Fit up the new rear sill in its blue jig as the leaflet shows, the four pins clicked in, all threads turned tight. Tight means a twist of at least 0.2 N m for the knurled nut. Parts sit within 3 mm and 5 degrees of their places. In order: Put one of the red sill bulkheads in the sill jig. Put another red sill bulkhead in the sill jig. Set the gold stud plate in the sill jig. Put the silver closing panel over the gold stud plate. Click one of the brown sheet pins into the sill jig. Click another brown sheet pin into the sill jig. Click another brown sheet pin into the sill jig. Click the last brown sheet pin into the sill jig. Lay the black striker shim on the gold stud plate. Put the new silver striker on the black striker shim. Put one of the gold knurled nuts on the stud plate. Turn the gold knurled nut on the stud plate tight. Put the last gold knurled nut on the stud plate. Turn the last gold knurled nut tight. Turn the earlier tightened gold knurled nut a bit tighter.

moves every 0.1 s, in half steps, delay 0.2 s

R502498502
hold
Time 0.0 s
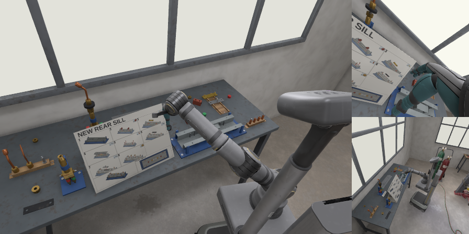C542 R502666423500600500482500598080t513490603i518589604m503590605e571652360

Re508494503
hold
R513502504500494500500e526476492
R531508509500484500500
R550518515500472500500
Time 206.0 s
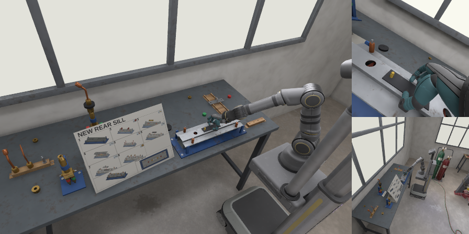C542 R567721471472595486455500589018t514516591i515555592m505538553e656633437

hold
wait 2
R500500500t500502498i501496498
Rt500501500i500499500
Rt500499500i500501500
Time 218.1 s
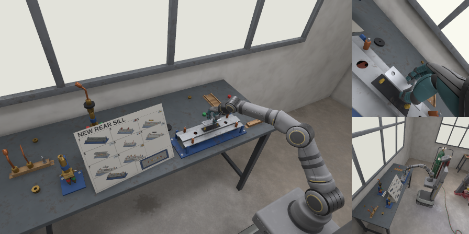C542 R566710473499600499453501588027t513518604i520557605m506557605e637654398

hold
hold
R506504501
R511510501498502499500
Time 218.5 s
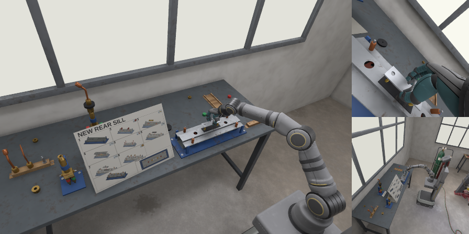C542 R566711471499600499453501588027t513518604i520557605m506557605e636654394

R511514501
R508516502
R504512500500500500500
R502506501
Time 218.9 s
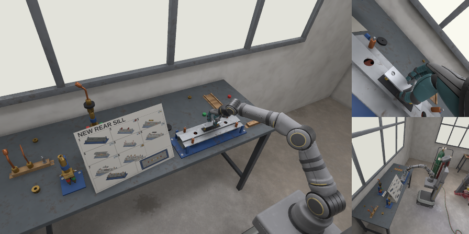C542 R567712471499600498453502588027t513518604i520557605m506557605e636654394

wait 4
R501498498
R501496498
hold
hold
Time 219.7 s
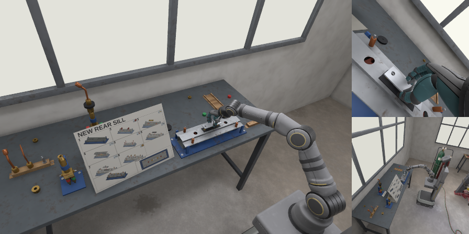C542 R567714471499600498453501588027t513518604i520557605m506557605e636654395

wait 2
R501502498503502499500
R500504496505502498500
R500508496
R500512496504502500500
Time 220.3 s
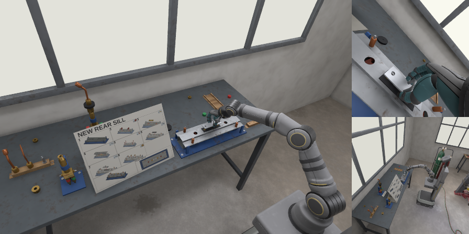C542 R567713471500600498453501588027t513518604i520557605m506557605e636654394

R503512499t502517496i499493499m499491497
R502514501
R502510501
R502508501
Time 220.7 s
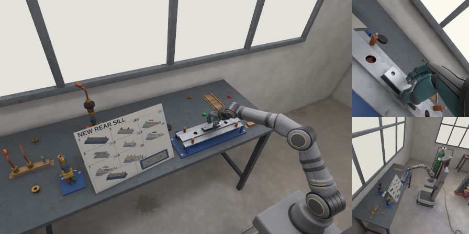C542 R567715470500600501454499589027t513518604i520557605m506557605e636653393

R500506500
R500506500
R500504500
R502504501
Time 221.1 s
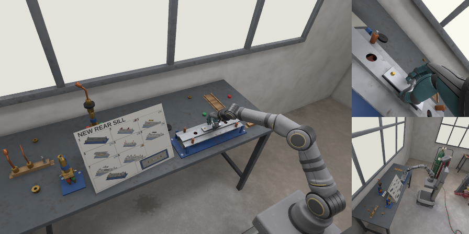C542 R567717471500600501455499589027t514518604i520558606m505557605e635653393

R502504501
R502504501
hold
R500502500
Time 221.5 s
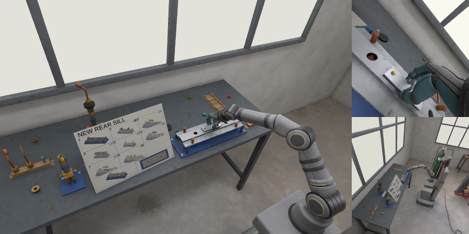C542 R567718471500600501454499589027t514518604i520557606m505557605e635653393

hold
R502498501
R500498500
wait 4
Rt501516496m499492497
R501500498t500508499i500497499m500496499
Rt500499500i500501500m501500500
Rm500501500
